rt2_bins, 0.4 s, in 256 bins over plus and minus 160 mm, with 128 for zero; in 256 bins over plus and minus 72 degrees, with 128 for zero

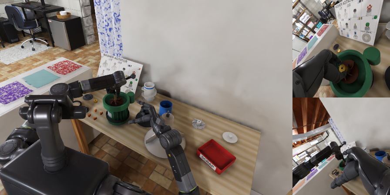R 436 -89 345, 0 98 -20, 96 6 28, 72, tips 15 -12 123, 15 106 124, 6 44 74, -10 40 67, -21 39 60. L 675 158 199, 0 0 -100, -56 -83 0, 10, tips 14 -29 124, 15 -62 125, 7 -45 63, -10 -42 56, -22 -41 51. Base. Camera -159 -366 928, 75 28 -61, 36 -93 2

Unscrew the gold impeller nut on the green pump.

0 128 129 128 128 128 128 65 128 128 128 128 128 128 128 128 128 128 128 128 128 128 128 127 128 128 128 128 132 255 128 130 129 128 127 129 128 128 128 128 128 128 128 128 128 128 128 128
